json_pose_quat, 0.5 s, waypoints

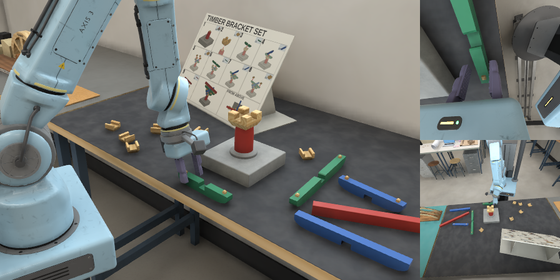R 384 -9 847, 8 -25 -97, -96 -28 -1, 35. Base. Camera 14 -752 1352, 45 77 -45, 86 -50 0
{"arm": {"position": [0.384, -0.009, 0.847], "rotation": [0.075, 0.792, -0.597, 0.106], "gripper": 0.035}, "base": [0.000, 0.000, 0.000]}

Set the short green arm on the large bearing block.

{"arm": {"position": [0.388, -0.008, 0.836], "rotation": [0.075, 0.792, -0.596, 0.106], "gripper": 0.013}}
